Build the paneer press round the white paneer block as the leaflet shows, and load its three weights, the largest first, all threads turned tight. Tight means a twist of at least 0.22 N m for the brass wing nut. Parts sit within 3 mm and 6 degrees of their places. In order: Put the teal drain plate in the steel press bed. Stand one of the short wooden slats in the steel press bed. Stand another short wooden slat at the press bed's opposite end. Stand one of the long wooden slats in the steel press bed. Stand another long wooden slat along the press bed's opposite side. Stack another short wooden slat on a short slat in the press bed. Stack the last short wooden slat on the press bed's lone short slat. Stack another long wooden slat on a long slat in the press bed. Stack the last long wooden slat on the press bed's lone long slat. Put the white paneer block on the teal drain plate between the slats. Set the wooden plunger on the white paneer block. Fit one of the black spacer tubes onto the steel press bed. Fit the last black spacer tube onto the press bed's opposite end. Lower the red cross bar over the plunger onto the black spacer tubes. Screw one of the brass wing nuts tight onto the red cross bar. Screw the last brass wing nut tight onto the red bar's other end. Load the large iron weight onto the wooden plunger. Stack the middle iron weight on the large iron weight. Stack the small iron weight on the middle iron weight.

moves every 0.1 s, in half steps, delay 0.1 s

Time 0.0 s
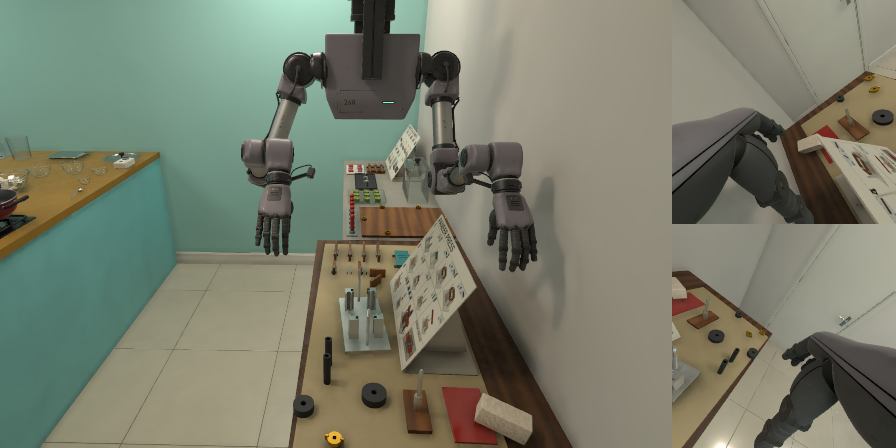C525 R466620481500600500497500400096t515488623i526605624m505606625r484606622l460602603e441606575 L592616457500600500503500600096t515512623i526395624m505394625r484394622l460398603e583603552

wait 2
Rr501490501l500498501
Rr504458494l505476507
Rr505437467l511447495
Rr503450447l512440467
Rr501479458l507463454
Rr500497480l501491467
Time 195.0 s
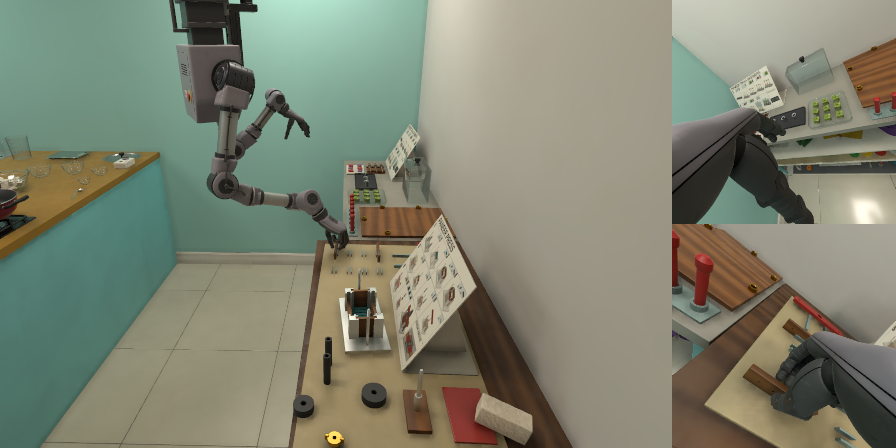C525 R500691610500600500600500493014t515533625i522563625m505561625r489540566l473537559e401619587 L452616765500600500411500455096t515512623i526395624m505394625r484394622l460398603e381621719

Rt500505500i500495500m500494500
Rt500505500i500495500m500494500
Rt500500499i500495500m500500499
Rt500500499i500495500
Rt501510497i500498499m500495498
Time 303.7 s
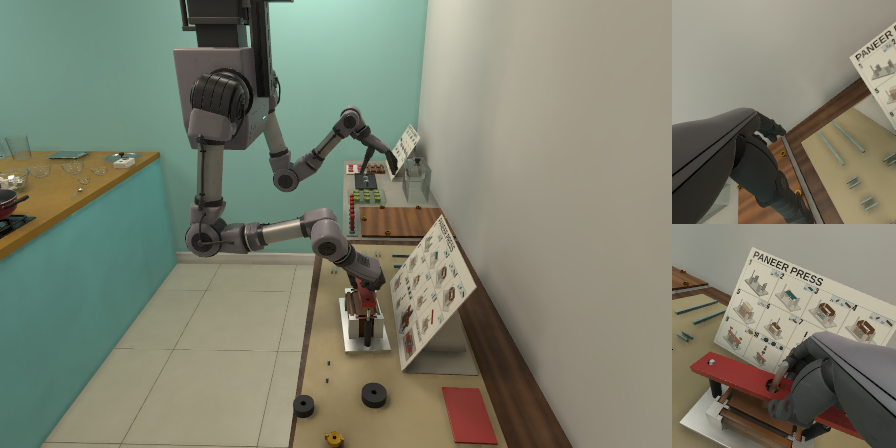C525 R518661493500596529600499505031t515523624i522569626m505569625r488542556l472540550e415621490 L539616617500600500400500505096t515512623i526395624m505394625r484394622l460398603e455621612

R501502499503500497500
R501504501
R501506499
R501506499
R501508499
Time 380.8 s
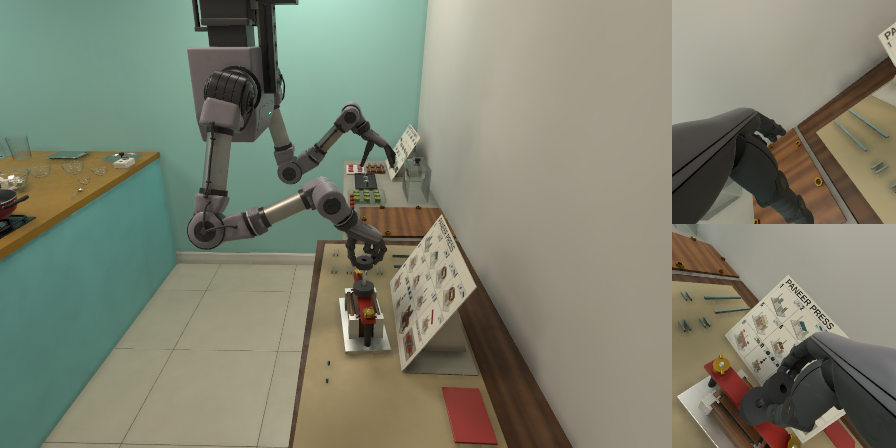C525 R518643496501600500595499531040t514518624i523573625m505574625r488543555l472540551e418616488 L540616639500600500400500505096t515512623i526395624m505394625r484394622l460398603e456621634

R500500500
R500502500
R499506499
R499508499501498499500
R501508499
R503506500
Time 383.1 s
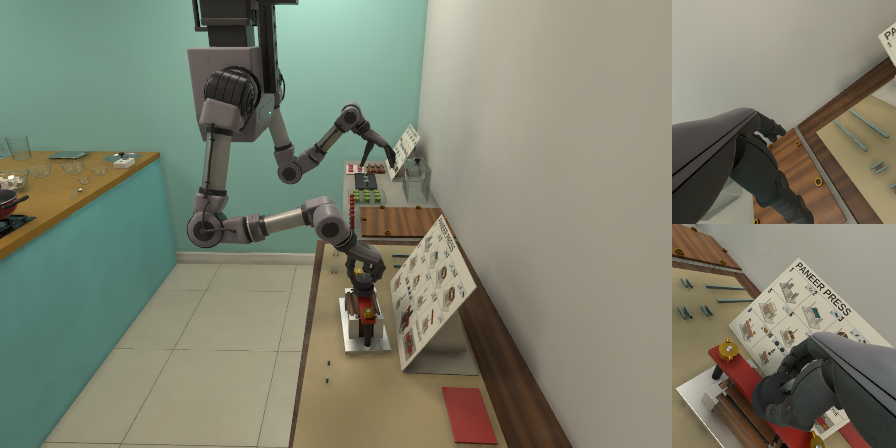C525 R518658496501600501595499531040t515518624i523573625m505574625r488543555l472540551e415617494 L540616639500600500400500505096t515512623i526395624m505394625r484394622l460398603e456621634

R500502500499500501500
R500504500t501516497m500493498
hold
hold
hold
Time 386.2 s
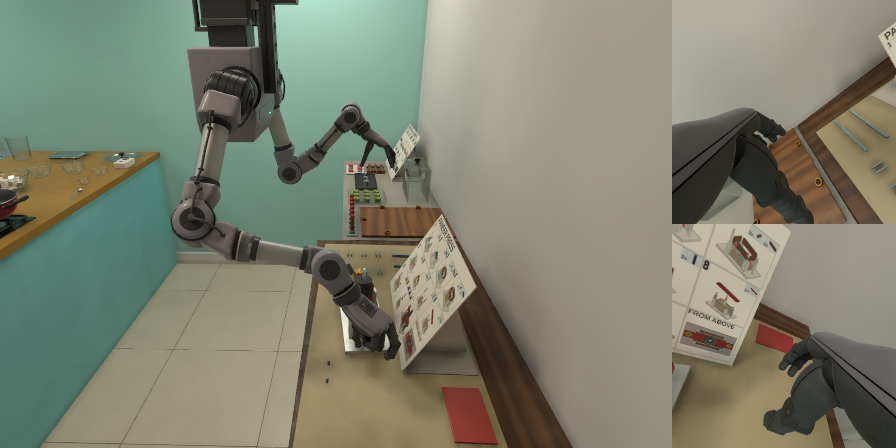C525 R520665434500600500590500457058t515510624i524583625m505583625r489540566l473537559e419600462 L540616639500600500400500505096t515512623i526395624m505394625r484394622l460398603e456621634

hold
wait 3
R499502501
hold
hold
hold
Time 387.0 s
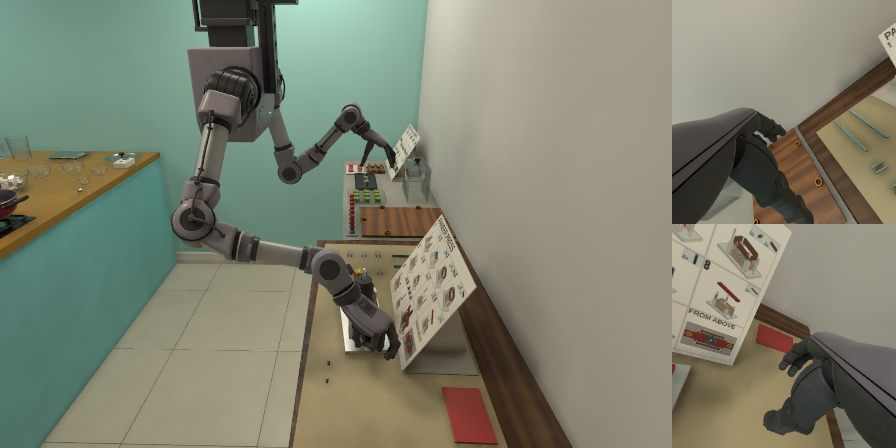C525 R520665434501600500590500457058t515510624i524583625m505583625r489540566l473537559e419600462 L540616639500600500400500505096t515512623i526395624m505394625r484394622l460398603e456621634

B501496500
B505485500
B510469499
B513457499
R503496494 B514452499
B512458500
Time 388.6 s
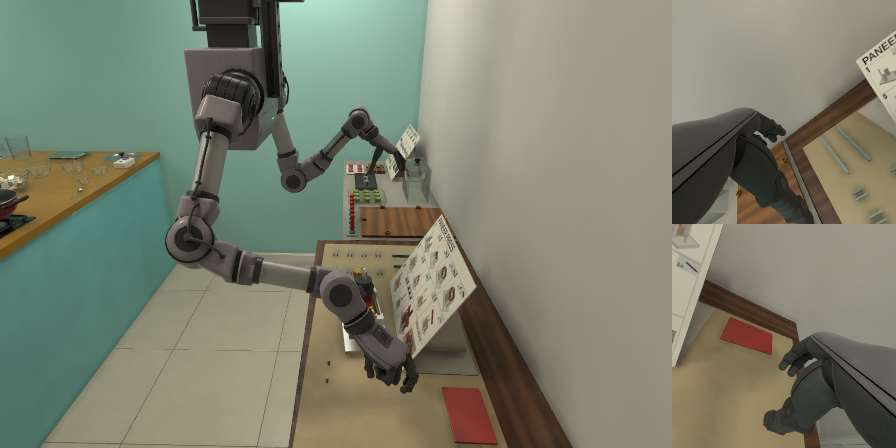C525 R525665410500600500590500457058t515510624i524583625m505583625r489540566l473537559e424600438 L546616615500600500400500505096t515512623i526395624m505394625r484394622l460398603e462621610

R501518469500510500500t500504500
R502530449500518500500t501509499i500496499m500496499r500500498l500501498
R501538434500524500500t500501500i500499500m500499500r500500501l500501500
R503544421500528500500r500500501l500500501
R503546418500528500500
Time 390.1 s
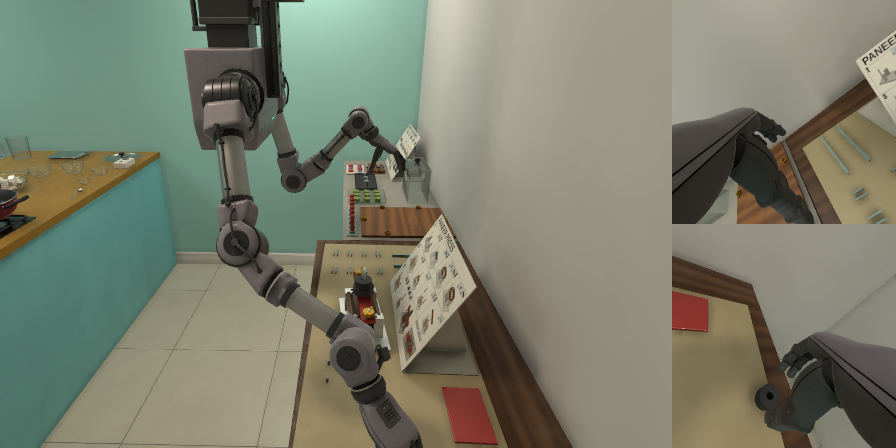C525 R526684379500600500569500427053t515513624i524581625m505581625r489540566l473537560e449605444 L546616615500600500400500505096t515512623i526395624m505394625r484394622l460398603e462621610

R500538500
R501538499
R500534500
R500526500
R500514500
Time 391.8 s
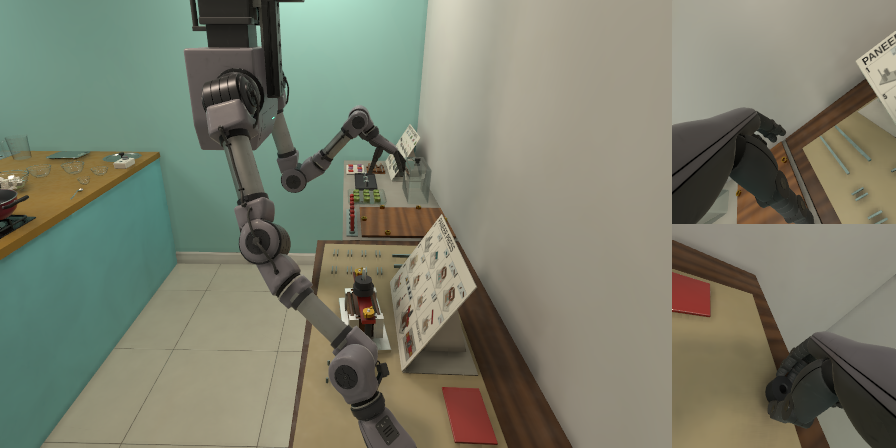C525 R526693379500600500569500427030t515523624i522568625m505568625r489540566l473537559e460605448 L546616615500600500400500505096t515512623i526395624m505394625r484394622l460398603e462621610

R500500500t502522494r500500497l500500497
R500492500t502523494i499488497m500489497r500500497l500500498
R500476500r500500497l500500498
R499462499r500500497l500500498
R500460497t502521494i499489497r500501497l500500498
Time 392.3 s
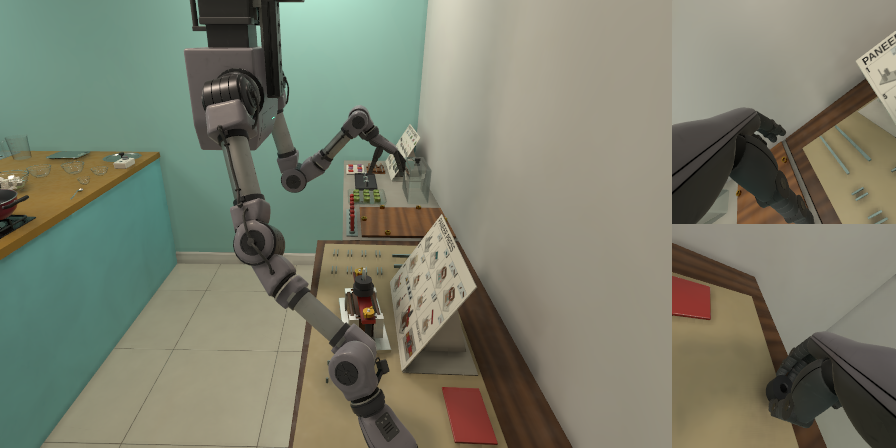C525 R526689380500600500569500427028t515525624i522568625m505568626r489540560l473538555e454606446 L546616615500600500400500505096t515512623i526395624m505394625r484394622l460398603e462621610

R501470499t502520494m500490496l500501498
R501486501500500500500t502518495i499490497m500491496r500501498l500501498
Rm500491497r500501498
Rt502517496i499491498m500492497l500501499
Rt502519495r500501499l500501499
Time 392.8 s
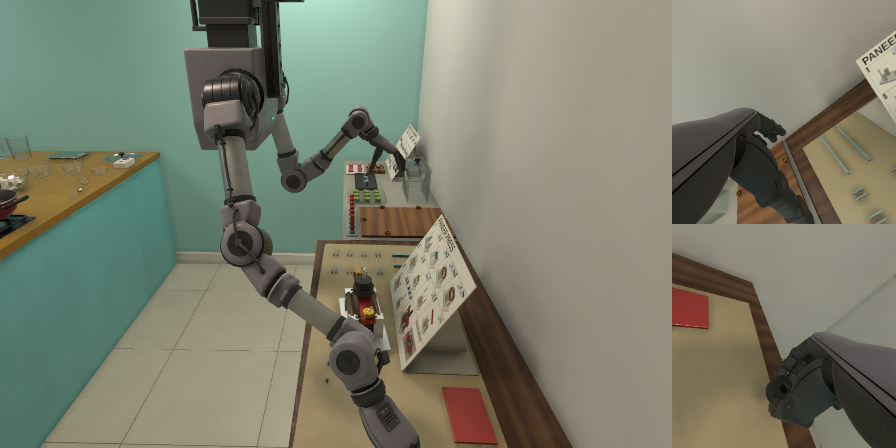C525 R526686380500600500569500427029t515524624i522568625m505568625r488542557l473538552e451605445 L546616615500600500400500505096t515512623i526395624m505394625r484394622l460398603e462621610

Rm500491497r500501499
hold
R500498497
hold
Rt501518495m500492497l500501499
hold
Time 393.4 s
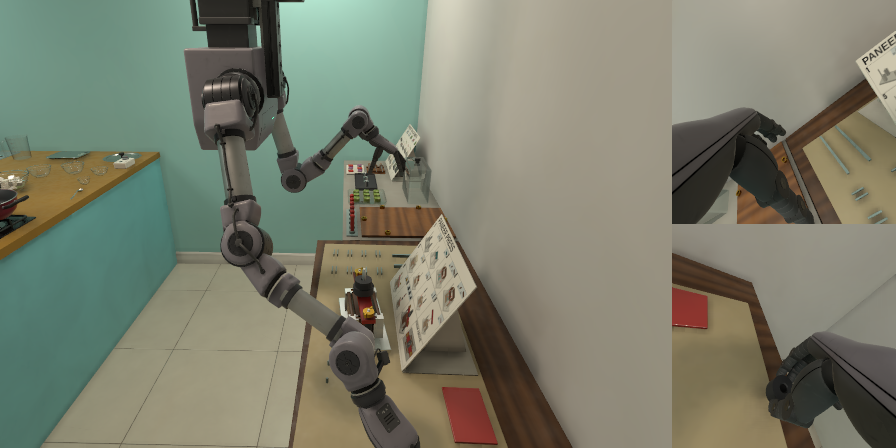C525 R526685379500600500569500427029t515524624i522568625m505568625r488543556l472539551e451605444 L546616615500600500400500505096t515512623i526395624m505394625r484394622l460398603e462621610

hold
R498492515500494500500
R497484535500486500500
R494476561500476500500
R494468582500466500500
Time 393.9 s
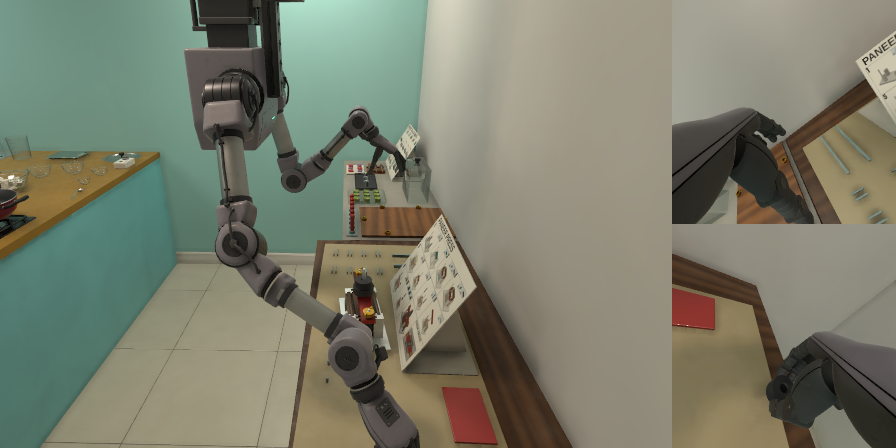C525 R526684382500600499572499430029t514524624i522568625m505568625r488543556l472540550e446606444 L546616615500600500400500505096t515512623i526395624m505394625r484394622l460398603e462621610

R493462595500462500500
R494460599500460500500
R492460600501458499500
R494460599503458500500
R492458600501458501500
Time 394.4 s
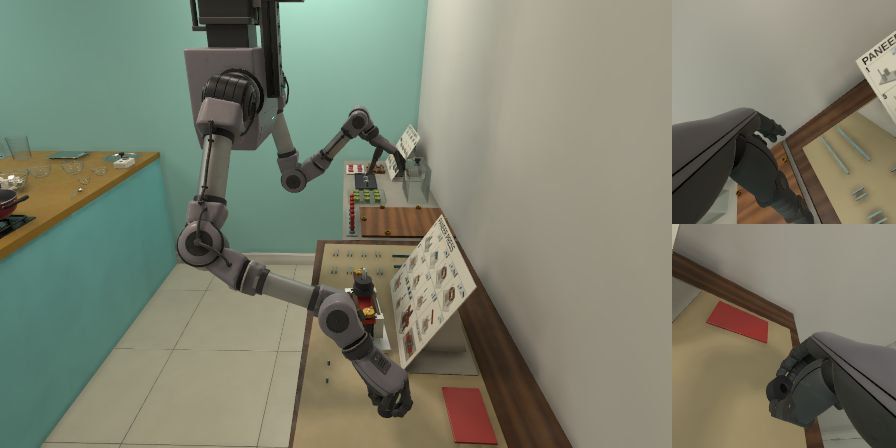C525 R524675406501600498590499457029t514524624i522568625m505568625r488543556l472540550e427604442 L546616615500600500400500505096t515512623i526395624m505394625r484394622l460398603e462621610

R494458602500458500500
R494460602501458499500
R494460602503458500500
R492460597501460501500
R492458600501458501500
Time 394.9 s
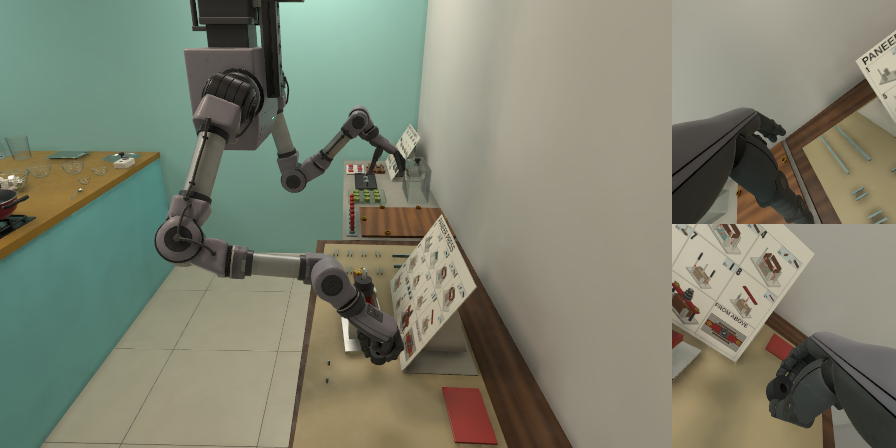C525 R522663434501600498600499497029t514524624i522568625m505568625r488543556l472540550e416601442 L546616615500600500400500505096t515512623i526395624m505394625r484394622l460398603e462621610

R492458603503458500500t503518495i499490497m500491496
R495458600503458500500
R495460600501458499500
R495460597500458500500t502520494i499490497m500491497
R494458599501460501500t502522494i499489497m500490497
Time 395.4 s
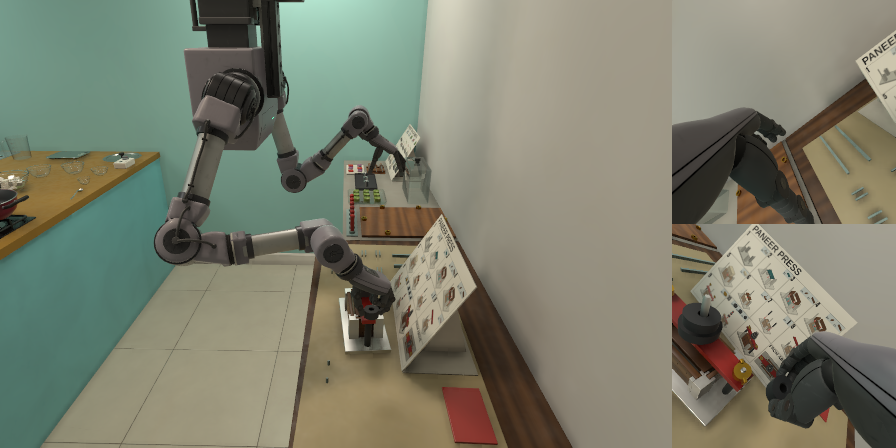C525 R519653461502600499594499534029t515524624i522568625m505568625r488543556l472540550e416607450 L546616615500600500400500505096t515512623i526395624m505394625r484394622l460398603e462621610

R494458599501460501500
R495458603503458500500
R497460602501458499500
R497464593500462500500t502521494
R496474583501466501500
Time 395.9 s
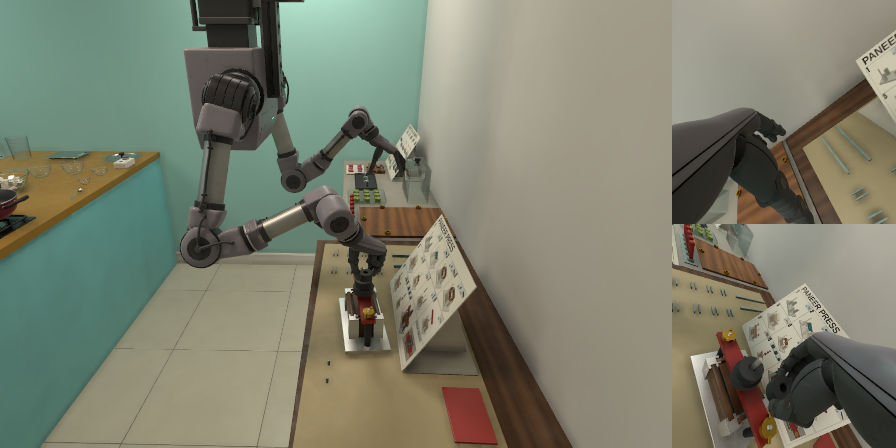C525 R518643484502600499578498562028t515524624i522568625m505568625r488543556l472540550e422617469 L546616615500600500400500505096t515512623i526395624m505394625r484394622l460398603e462621610

R498498557501476501500
R499520525
R500520506
R501508501
hold
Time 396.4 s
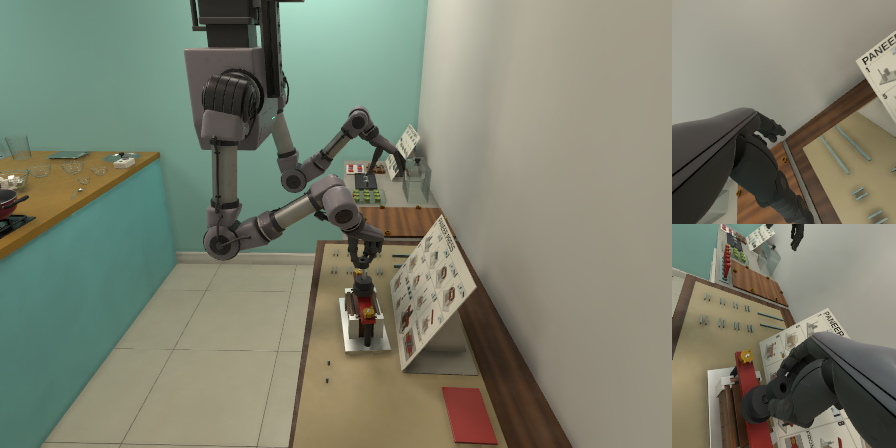C525 R517643496502600500567499574028t515524624i522568625m505568625r488543556l472540550e427622487 L546616615500600500400500505096t515512623i526395624m505394625r484394622l460398603e462621610

hold
hold
hold
R503504497
R506508497500498500500
R506508497t502520495m500491497
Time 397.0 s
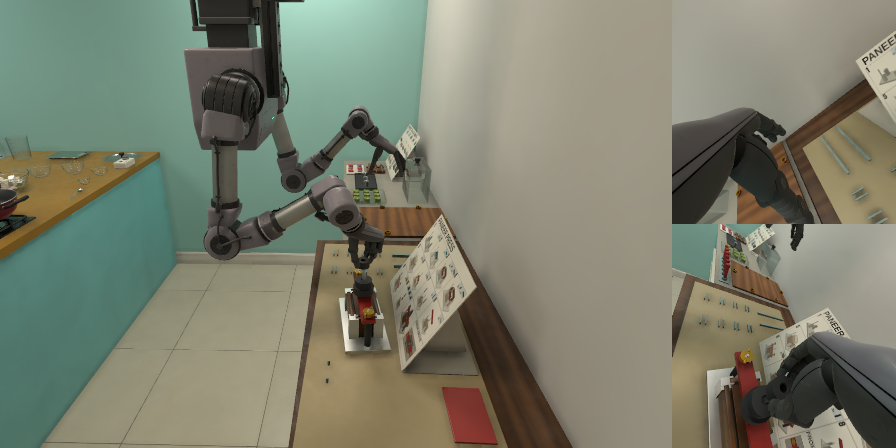C525 R517644496502600500567499575028t515524624i522568625m505568625r488543556l472540550e428622487 L546616615500600500400500505096t515512623i526395624m505394625r484394622l460398603e462621610

R503506500
R500510500
R500510500
R500506500t501520495i499490498
hold
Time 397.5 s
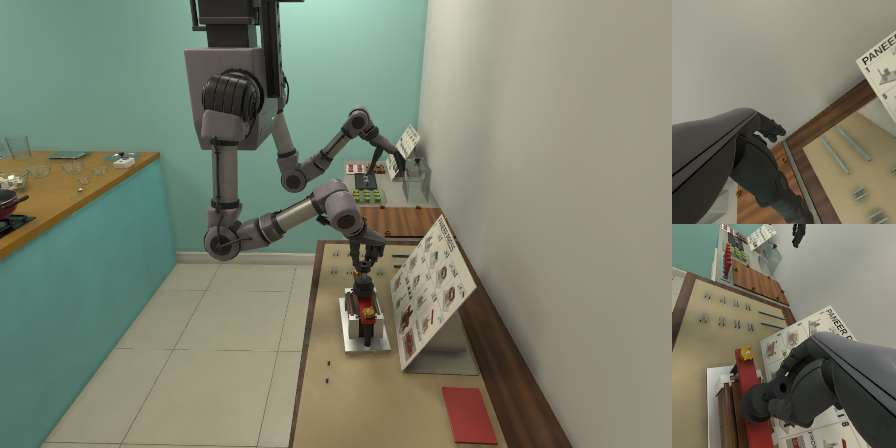C525 R518646496502600500566499575028t515524624i522568625m505568625r488543556l472540550e427622487 L546616615500600500400500505096t515512623i526395624m505394625r484394622l460398603e462621610

Rt501519495
Rt502518495
R500502500t502517496i499491497m500492497
R500512500t502516496
R500524500
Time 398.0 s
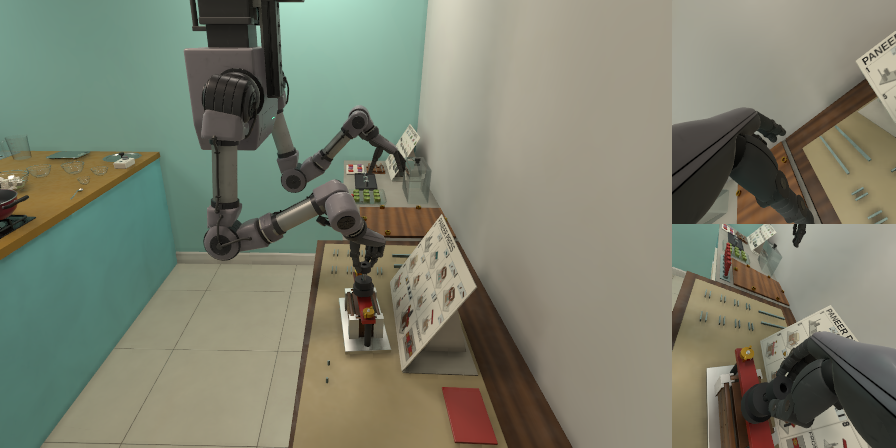C525 R518647496502600500566499575029t514524624i522568626m505568625r488543556l472540550e427622487 L546616615500600500400500505096t515512623i526395624m505394625r484394622l460398603e462621610

R500530500t502517496
R500528500t502519495m500491497
hold
R500504500
hold
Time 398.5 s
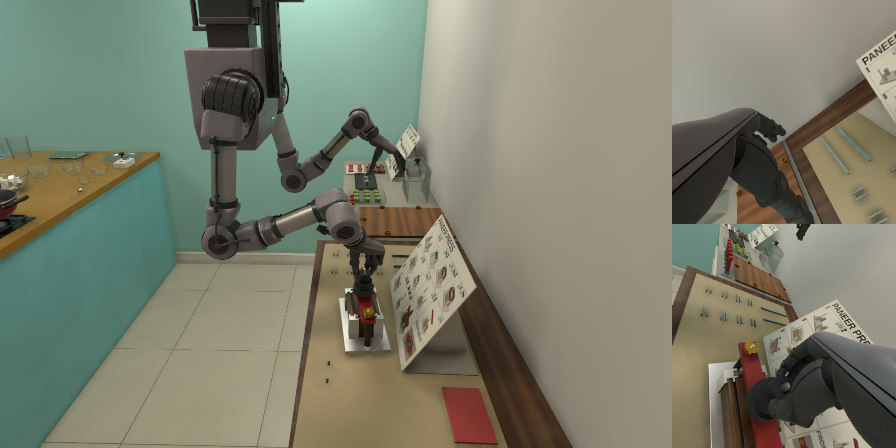C525 R518653496502600500566499575029t515524624i522568625m505568625r488543556l472540550e426622488 L546616615500600500400500505096t515512623i526395624m505394625r484394622l460398603e462621610

hold
R499504501501502501500
R500508500
R500506500
hold
Rt502519495i499490498
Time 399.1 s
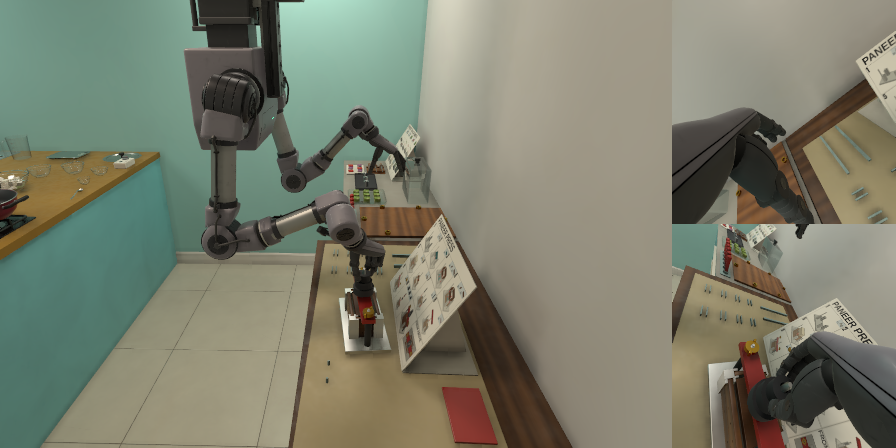C525 R518654496501600501567499574029t515524624i522568625m505568625r488543556l472540550e426622488 L546616615500600500400500505096t515512623i526395624m505394625r484394622l460398603e462620610

Rt502520495
Rt501515496i499492498m500493497
Rt500505499i500497499m500497499
R500500500t500499500i500500499m500501500
R500498500i500501500
R500496500i500501500m500501500
R500486500t500499500i500501500m500501500
R500472500t500497500i500503500m500503500
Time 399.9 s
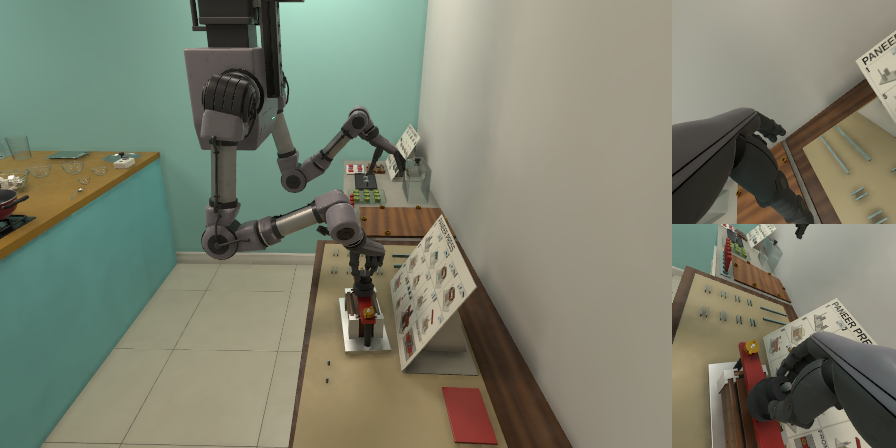C525 R518653496501600501567499574033t515522624i523570625m505570625r488543556l472540550e426622488 L546616615500600500400500505096t515512623i526395624m505394625r484394622l460398603e462621610

R500458500t500493500i501506500m500507500r500499503l500499503
R500454497t500491500i501509500m500509500r500498506l501498505
R499456482t500490500i501511500m500511500r500497507l501498506
R499462460m500508500r500499506l500499505
R497470435r500500504l500499504
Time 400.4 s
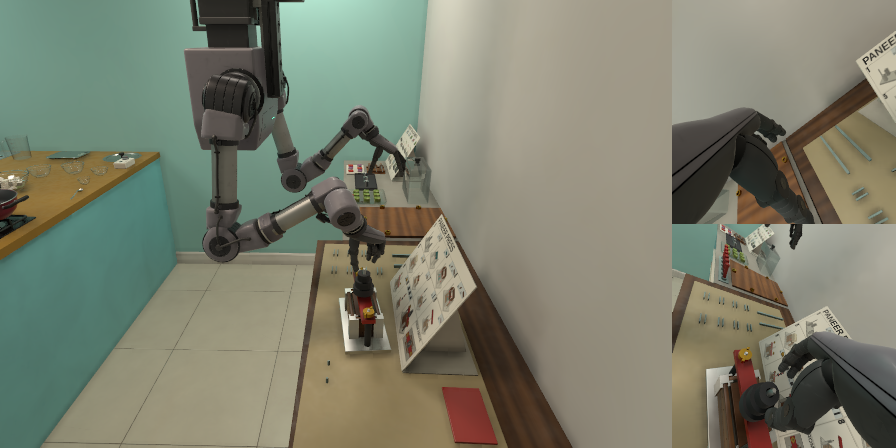C525 R518642492501600500567499574057t514511624i524583625m505583625r489540563l473538557e427621478 L546616615500600500400500505096t515512623i526395624m505394625r484394622l460398603e462621610

R496478419r500500503
R493484416
R494486426
R498490445501500499500
R500494462
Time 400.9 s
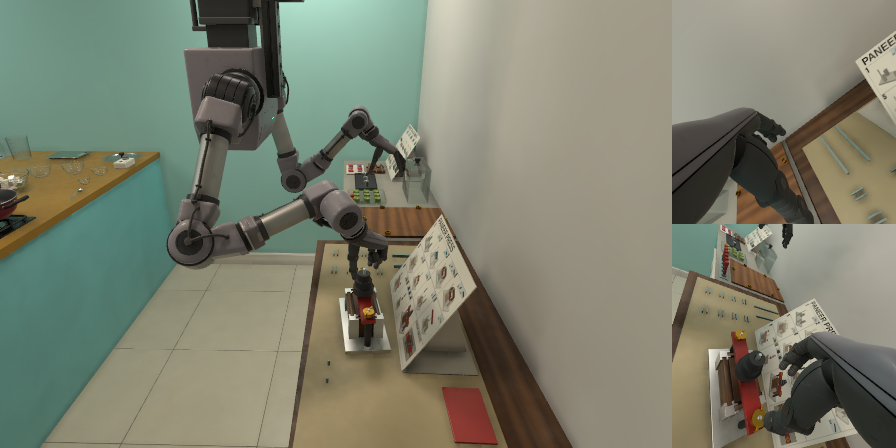C525 R516637474501600500567499575060t514509624i524584625m505584625r489540566l473537559e423604443 L546616615500600500400500505096t515512623i526395624m505394625r484394622l460398603e462621610

R499498482
hold
R500500500
hold
hold
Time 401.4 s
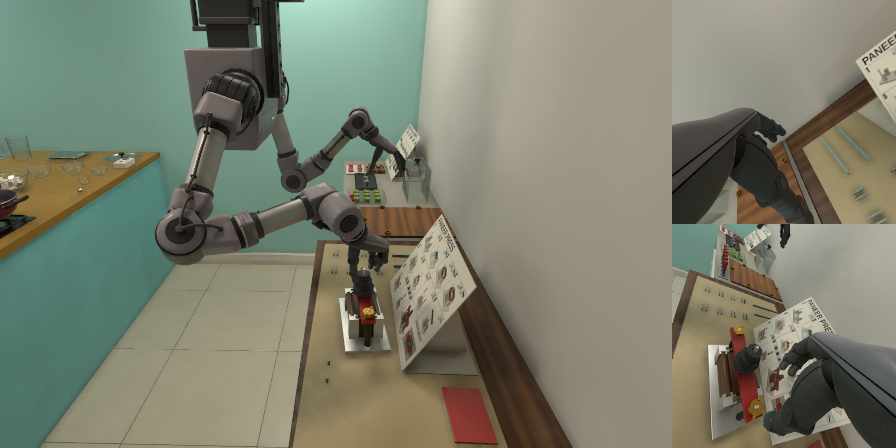C525 R516637471502600501567498575060t514509624i524584625m505584625r489540566l473537559e422594432 L546616615500600500400500505096t515512623i526395624m505394625r484394622l460398603e462621610

hold
hold
hold
hold
hold
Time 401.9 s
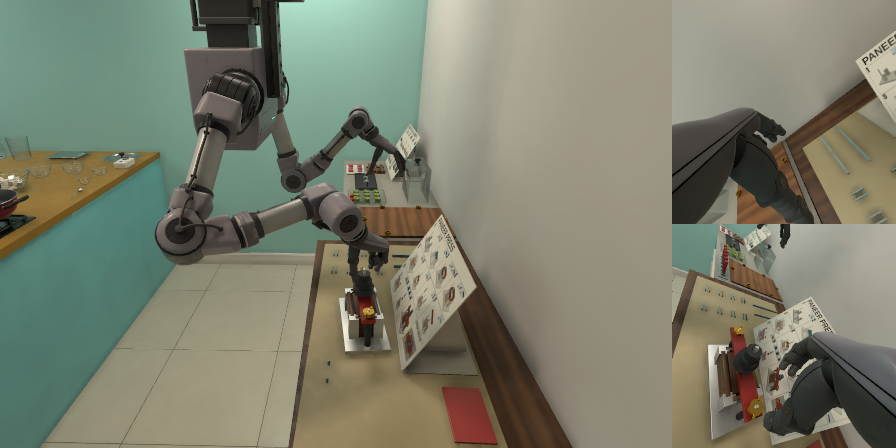C525 R516637471502600501567498575060t514509624i524584625m505584625r489540566l473537559e422594432 L546616615500600500400500505096t515512623i526395624m505394625r484394622l460398603e462621610

hold
hold
hold
hold
hold
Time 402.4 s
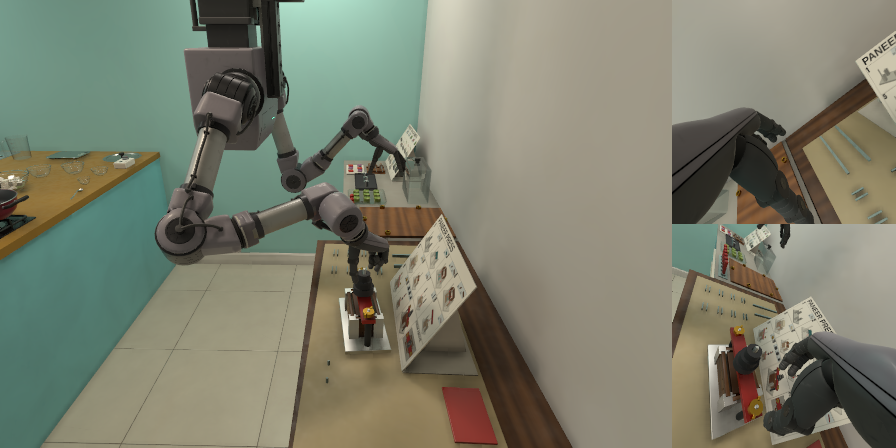C525 R516637471502600501567498575060t514509624i524584625m505584625r489540566l473537559e422594432 L546616615500600500400500505096t515512623i526395624m505394625r484394622l460398603e462621610

done
